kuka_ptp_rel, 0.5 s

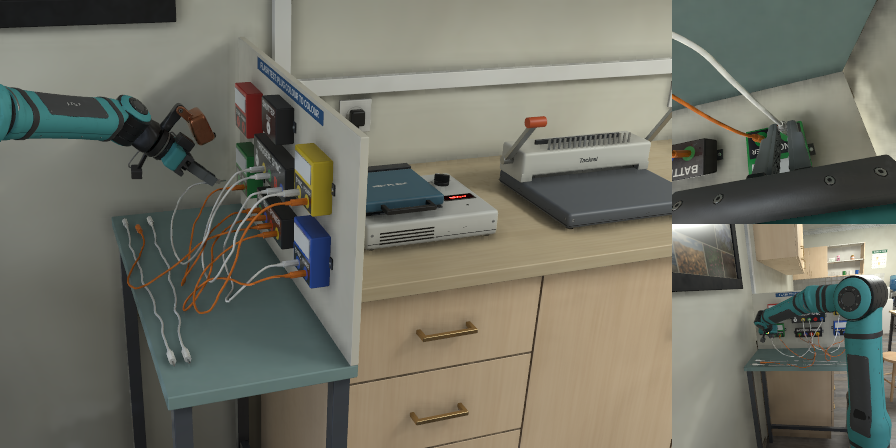R joints -17 0 107 -51 46 75, 769 91 123, 67 -38 -64, 49 87 0, 10. Base. Camera -421 -1255 797, 71 58 -40, 65 -76 3

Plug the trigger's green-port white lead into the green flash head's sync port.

PTP_REL {A1 2.06, A2 1.78, A3 -1.84, A4 0.68, A5 -1.47, A6 -1.83}
GRIP(0.0)
